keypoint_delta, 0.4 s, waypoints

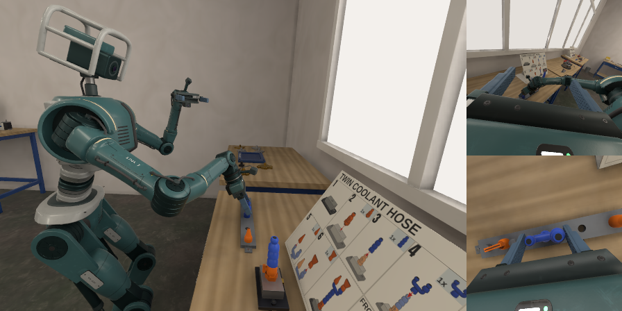R 71 398 783, 45 89 -2, -4 0 -100, 73. L -177 -6 1035, 56 7 -83, -83 -4 -56, 110. Base. Camera 455, 1 24 97, 100 -3 0

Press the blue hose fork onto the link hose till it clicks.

R500497500499500488500500511 L500500500
